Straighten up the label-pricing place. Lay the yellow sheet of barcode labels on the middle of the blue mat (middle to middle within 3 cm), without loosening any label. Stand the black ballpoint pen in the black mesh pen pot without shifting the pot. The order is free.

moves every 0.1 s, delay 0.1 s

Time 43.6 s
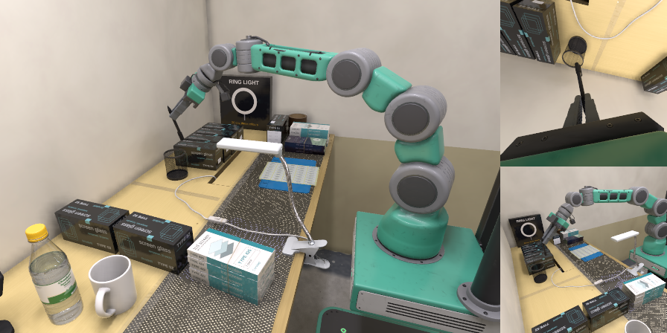C525 R435573507431568525493528404009e558529438

R489519535491511508500
R490518527492509506500
R492513518494506505500
R495510512496504503500
R497505505
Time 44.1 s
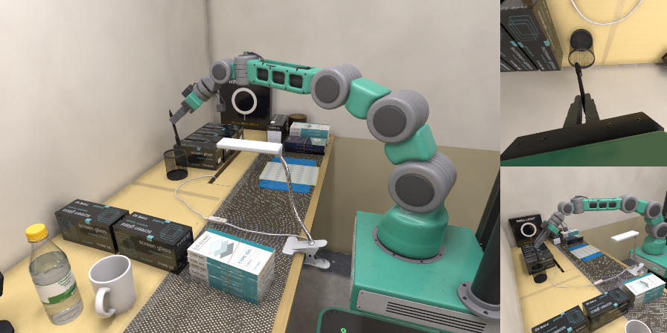C525 R431580520428565526479514403009e553537445

hold
hold
R500500500
hold
R500505500
R499514500
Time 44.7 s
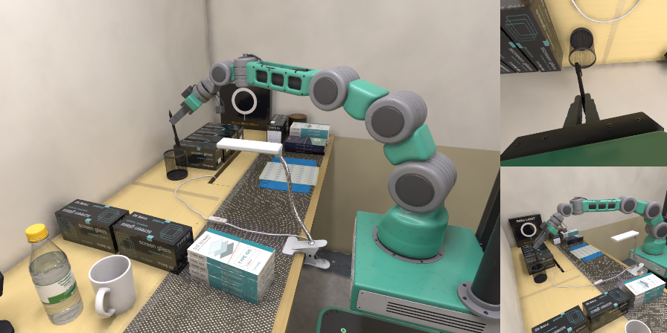C525 R431581521428564526477514404009e553539446

R498525500499500499500
R497532501499500498500
R497537501
R497539501500500498500
R497538500500500498500
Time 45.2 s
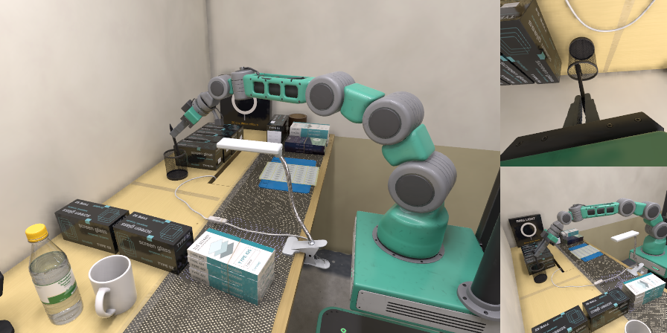C525 R430595521429566525478513403009e551542447

R497532500499500498500
R498524500
R499517501500500499500
R499511501500500499500
R500505500
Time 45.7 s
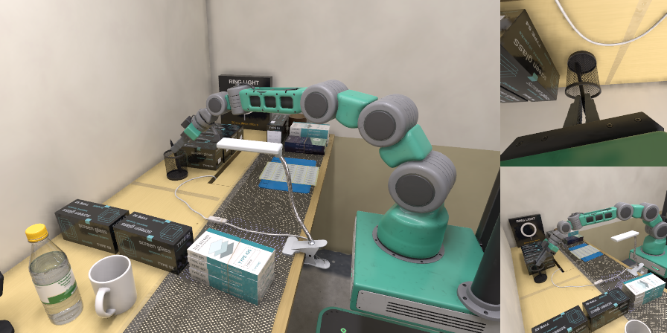C525 R429609521431568525478513403009e548547449

hold
hold
hold
R500500501500500500515
hold
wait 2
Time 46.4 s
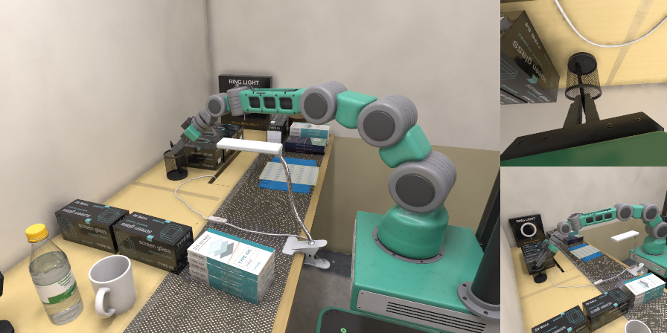C525 R429609521431569524478513403009e548548449

hold
hold
hold
hold
hold
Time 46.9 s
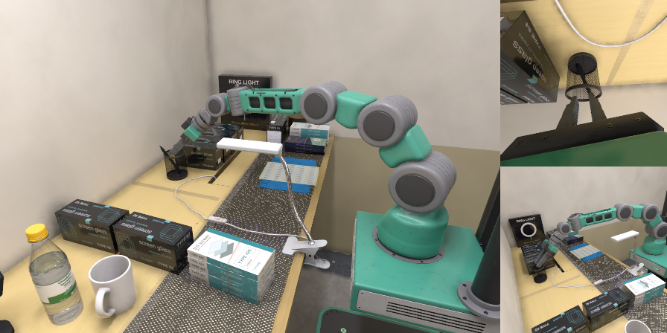C525 R429609521431569524478513403024e548548449

R504493498500500500536
R509486496
R514477494
R517473494
R517466495
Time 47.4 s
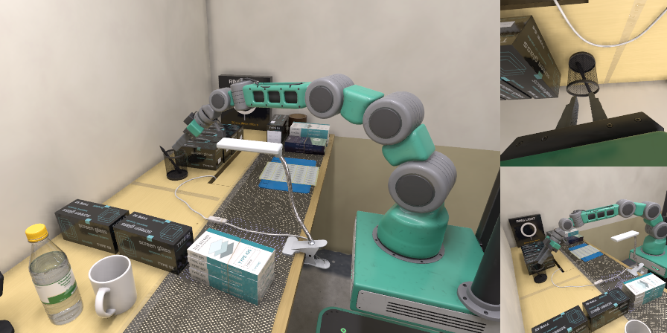C525 R433603520431568525478513403030e551544447

R515461495
R511463495
R509468496
R507475498
R506480499
